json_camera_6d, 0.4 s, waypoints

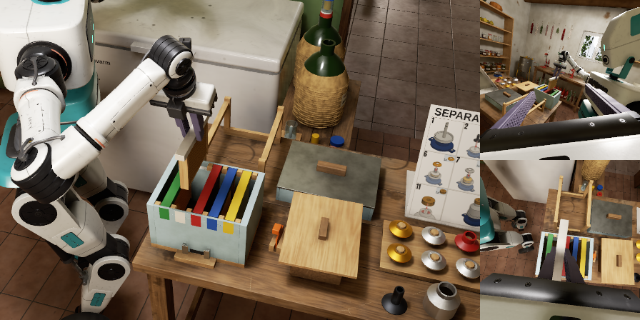R -103 -61 1188, 7 48 88, 96 20 -19, 21. L -204 -539 1528, 13 71 -70, -89 -23 -39, 128. Base. Camera 1822, 3 -75 -66
{"right": {"position": [-0.103, -0.061, 1.188], "rotation": [0.268, -0.856, 0.442, 0.960, 0.202, -0.192], "gripper": 0.021}, "left": {"position": [-0.204, -0.539, 1.528], "rotation": [0.435, -0.670, -0.601, -0.891, -0.226, -0.393], "gripper": 0.128}, "base": [0.000, 0.000, 0.000]}

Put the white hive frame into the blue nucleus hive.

{"right": {"position": [-0.109, -0.036, 1.196], "rotation": [0.266, -0.854, 0.448, 0.961, 0.201, -0.187], "gripper": 0.000}, "left": {"position": [-0.204, -0.539, 1.528], "rotation": [0.436, -0.670, -0.601, -0.891, -0.226, -0.393], "gripper": 0.128}, "base": [0.001, 0.000, 0.001]}
